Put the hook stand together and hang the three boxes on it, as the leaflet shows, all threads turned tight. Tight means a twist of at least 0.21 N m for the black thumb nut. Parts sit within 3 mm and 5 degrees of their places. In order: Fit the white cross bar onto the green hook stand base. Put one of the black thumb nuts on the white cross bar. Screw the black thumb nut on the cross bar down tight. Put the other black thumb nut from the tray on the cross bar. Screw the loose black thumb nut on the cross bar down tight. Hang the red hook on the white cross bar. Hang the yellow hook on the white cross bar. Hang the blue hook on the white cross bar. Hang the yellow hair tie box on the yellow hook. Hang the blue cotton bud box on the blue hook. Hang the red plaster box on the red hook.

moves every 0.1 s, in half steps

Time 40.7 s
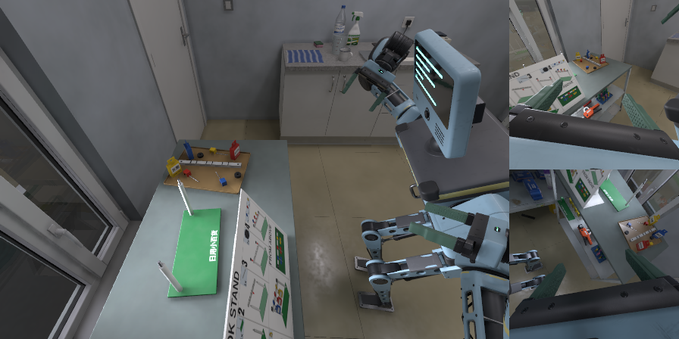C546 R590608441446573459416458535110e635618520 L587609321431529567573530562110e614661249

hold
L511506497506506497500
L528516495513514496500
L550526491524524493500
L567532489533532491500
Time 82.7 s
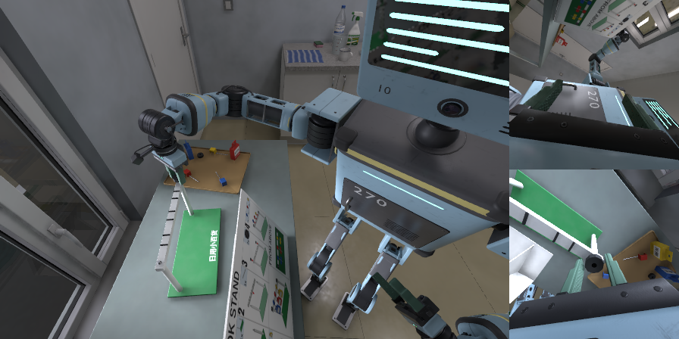C546 R432640378500600501415499553039e478600438 L579659306437473573488411456110e686671292

R500500500499384499500
R500500500501384499500
R500500500501384499500
R500500500500382500500
R500500500500382500500
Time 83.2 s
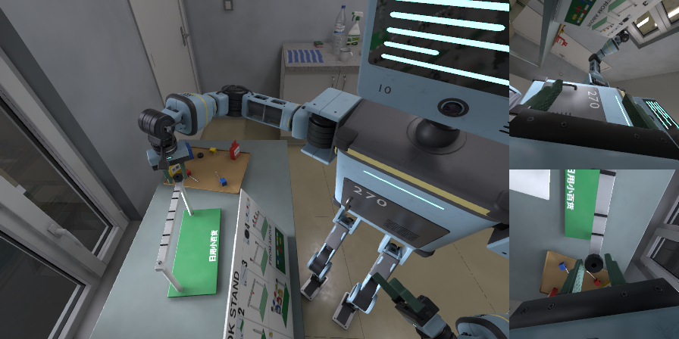C546 R432640378500600500415500447039e478601438 L579659306437473573488411456110e686671292

R500500500501384499500
R500500500501384499500
R500500500500384500500e500496503
R500500500500384500500
R500500500501384501500
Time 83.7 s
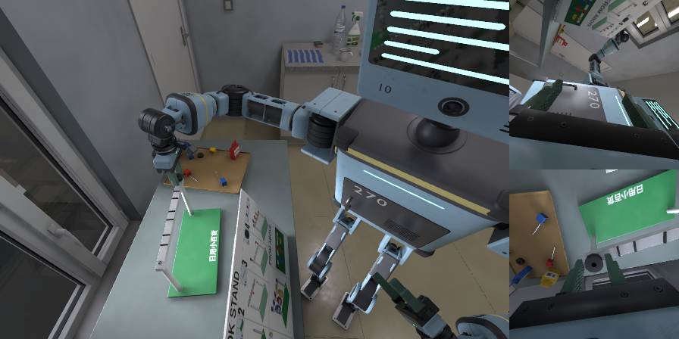C546 R432640378500600500508500400039e478600438 L579659306437473573488411456110e686670292

R500502500503390500500
R500498500501430499500
hold
hold
hold
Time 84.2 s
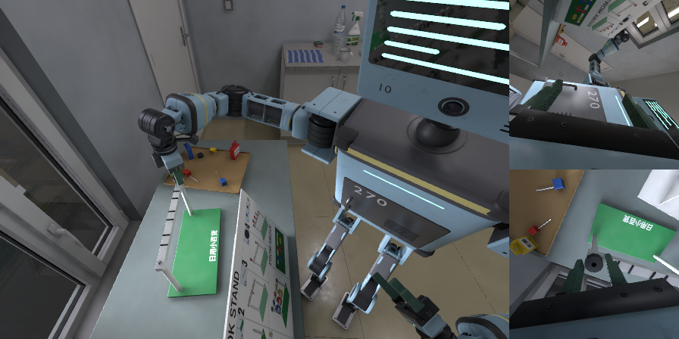C546 R432640378500600500557500418039e478601438 L579659306437473573488411456110e686670292

R500502500500522500461
R500502500500548500500
R500500500499578501500
R500500500499604501500
R500500500499614501500
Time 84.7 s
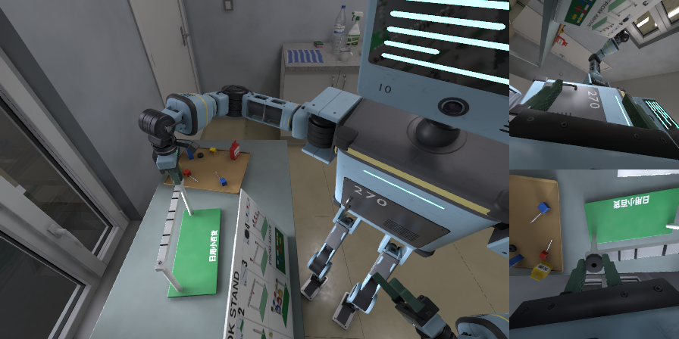C546 R432640378500600500504500400030e478601438 L579659306437473573488411456110e686670292

R500500500499616501500
R500500500499616501500
R500500500499616501500
R500500500499616501500
R500500500499618501500
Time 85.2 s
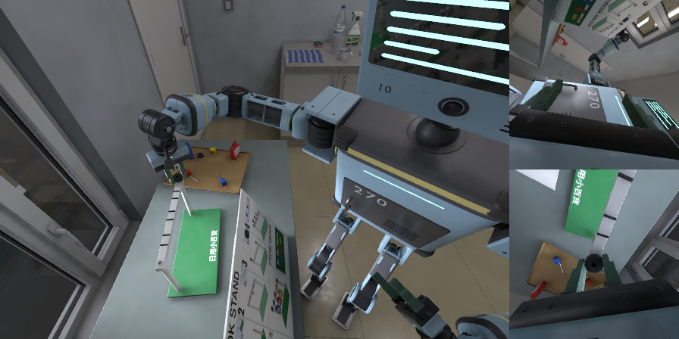C546 R432640379500600501413500451030e478601438 L579659306437473573488411456110e686670292

R500500500499616501500
R500500500497616503500
R499500499497616503500
R500500500499616501500e501496504
R500500500500618503500
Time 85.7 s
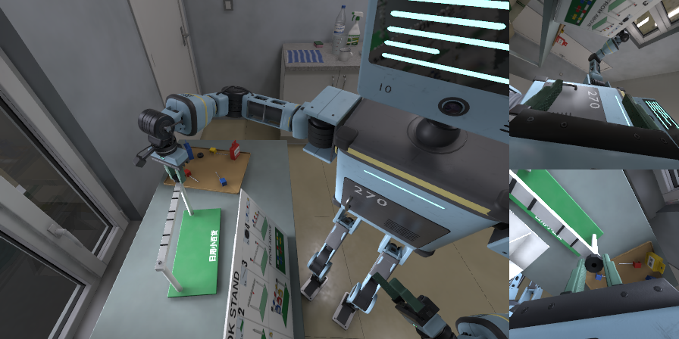C546 R432640378500600500411500546030e478601438 L579659306437473573488411456110e686670292

R500500500500618503500
R500500500500618503500
R500500500500616500500
R500500500500616500500
R500500500500616500500
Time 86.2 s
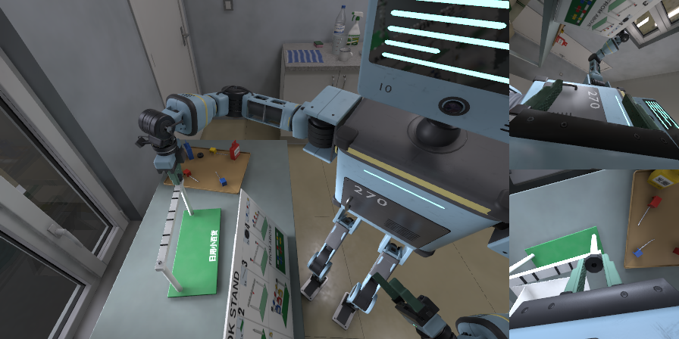C546 R432640378500600500512500599030e478601438 L579659306437473573488411456110e686670292

R500500500500618500500
R500500500500618500500e499496501
R500500500499618501500
R500500500499616501500
R500500500499616501500
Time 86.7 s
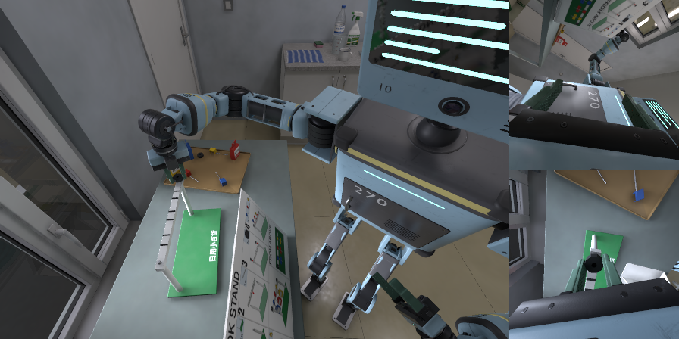C546 R432640378500600500590500544030e478601438 L579659306437473573488411456110e686670292

R500500500499608501500
R500500500499570501500
hold
hold
hold
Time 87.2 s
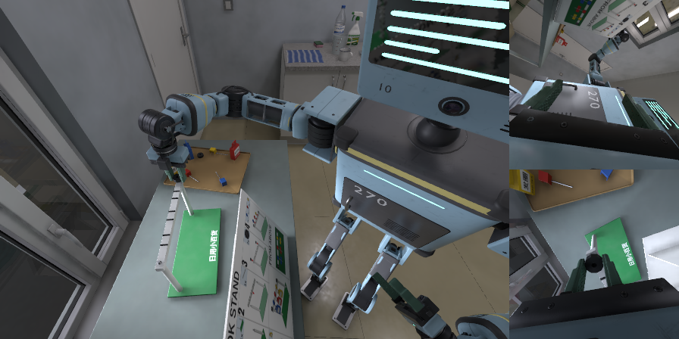C546 R432640378500600500598500482030e478601438 L579659306437473573488411456110e686670292

R500500500501478501510
R500500500501452501509
R500500500500422500500
R500500500500396500500
R500498500500386500500
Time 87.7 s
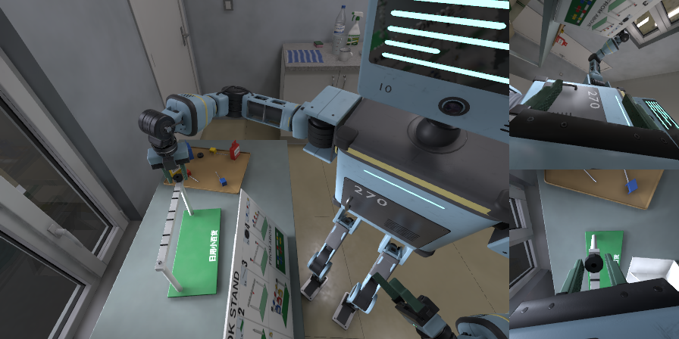C546 R432641378500600500593500537039e478601438 L579659306437473573488411456110e686670292

R500498500500384500500
R500500500500382500500e500496503
R500500500500384500500
R500500500500384500500
R500502500503384500500
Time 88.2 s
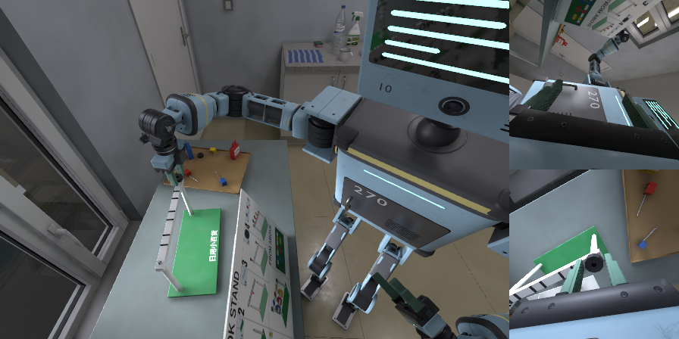C546 R432640378500600500520500598039e478601438 L579659306437473573488411456110e686670292

R499500499503382500500
R500500500500384500500
R500500500500384500500
R500500500501384499500
R500500500501384499500e499496501
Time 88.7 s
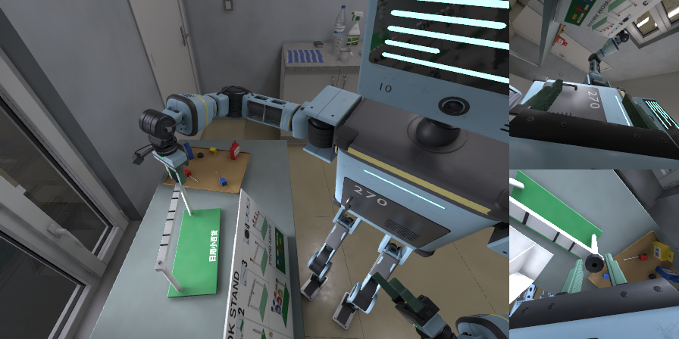C546 R432640378500600500415500553039e478602438 L579659306437473573488411456110e686670292

R500500500500382500500
R500498500500384500500
R500500500501384499500
R500500500501384499500
R500500500500384500500
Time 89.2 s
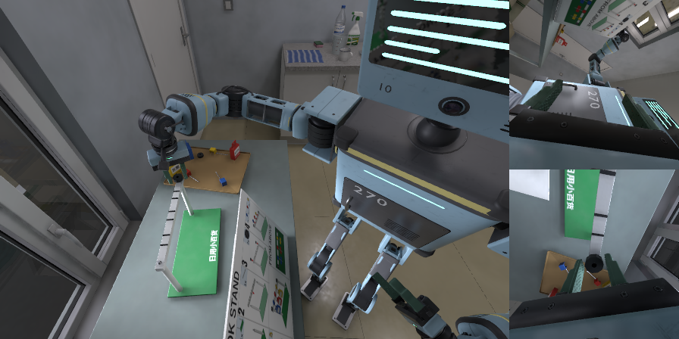C546 R432640378500600500415500448039e478601438 L579659306437473573488411456110e686670292

R500500500500382500500
R500500500501382499500
R500500500501384499500
R500500500500384500500
R500500500500384500500e500494503
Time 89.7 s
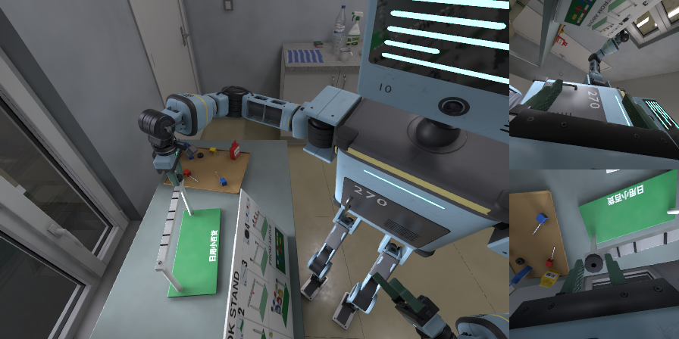C546 R432640378500600500509500400039e478601438 L579659306437473573488411456110e686670292

R500500500501392501500
R500500500501432501500
R500502500501476499500
hold
hold
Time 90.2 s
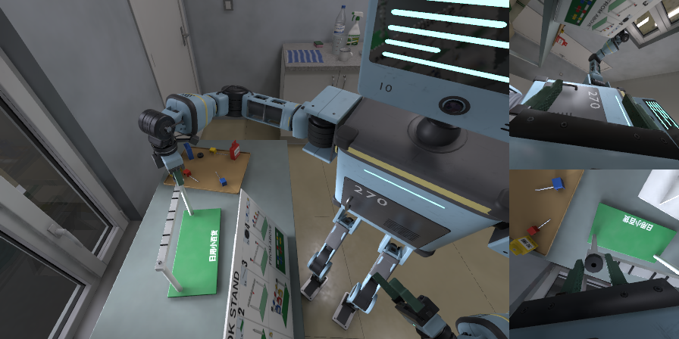C546 R432640378500600500557500418039e478601438 L579659306437473573488411456110e686670292

R500500500500522500461
R500500500500548500500
R500500500499578501500
R500500500499604501500
R500500500499616501500
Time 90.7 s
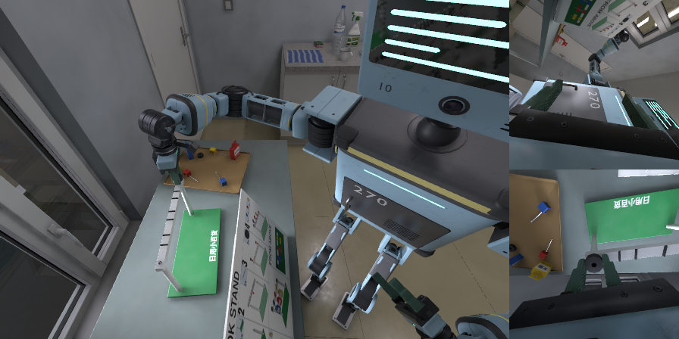C546 R432640378500600500516500401029e478601438 L579659306437473573488411456110e686670292

R500500500499616501500
R500500500499616501500
R501500499499618501500
R501500499499618501500
R500500500497616503500
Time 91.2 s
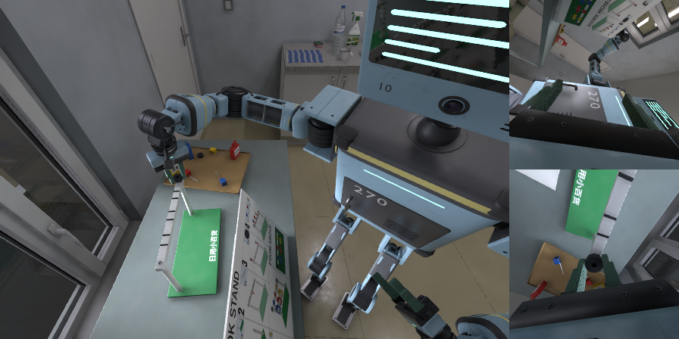C546 R432640379501600501413501451029e478601438 L579659306437473573488411456110e686670292

R500500500498616504500e500494506
R499500499500618503500
R499500499500616503500
R499500499500616503500
R500500500500616503500
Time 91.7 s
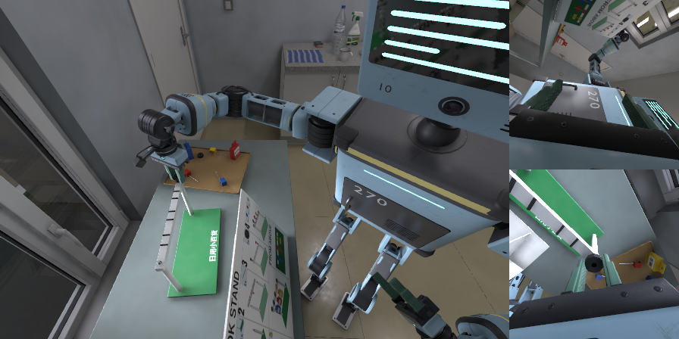C546 R432641379501600500417501555029e478601438 L579659306437473573488411456110e686670292

R499500499500618503500
R499500499500616503500
R499500499500616503500
R499500499500616503500
R499500499500618503500
